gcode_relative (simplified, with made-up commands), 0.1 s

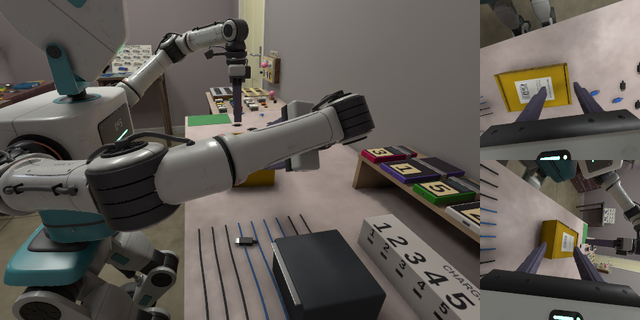R 517 -100 151, -31 78 -54, 2 57 82, 70. L 474 186 156, 0 -1 -100, 4 100 -1, 70. Camera 405 -637 405, 8 89 -46, 100 -10 -1

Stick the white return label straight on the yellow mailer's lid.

T2 G91 G1 X-1.9 Y15.7 Z6.4
